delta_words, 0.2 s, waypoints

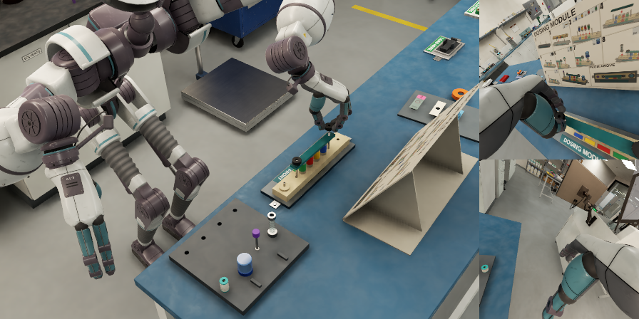R -329 820 672, 1 100 1, 30 1 -95, 119, tips 21 -14 152, 30 130 154, 6 130 155. L 181 988 1187, -1 100 -1, -100 -1 -6, 14, tips 21 -40 153, 34 -74 155, 9 -75 154. Base. Camera 1116, -5 68 73, 100 7 0

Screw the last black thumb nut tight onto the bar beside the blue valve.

R right 0t500500500 L down 2 near 1 tipaway 0 close 14t500488497i499507497m500505498 B500500500
